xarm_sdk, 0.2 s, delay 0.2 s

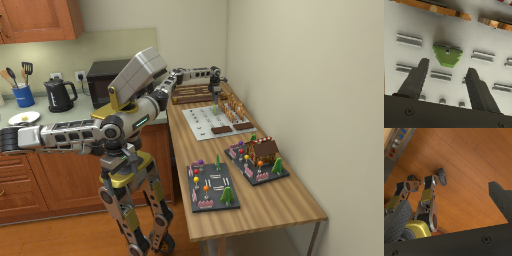R 288 -319 302, 0 0 -100, 0 -100 0, 110. L 117 759 113, 0 0 -100, 70 -72 0, 53. Base. Camera 851 -803 914, -44 74 -51, 87 49 -3
right.set_servo_cartesian([287.5, -318.7, 301.8, -180.0, 0.0, 0.0])
right.set_gripper_position(850)
left.set_servo_cartesian([116.9, 759.1, 112.5, 179.9, 0.1, 44.3])
left.set_gripper_position(409)
base.move(0.0, 0.0, 0.0)

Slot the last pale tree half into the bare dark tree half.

right.set_servo_cartesian([287.5, -318.8, 301.7, -180.0, 0.0, 0.0])
left.set_servo_cartesian([115.8, 758.6, 87.1, 180.1, 0.0, 44.4])
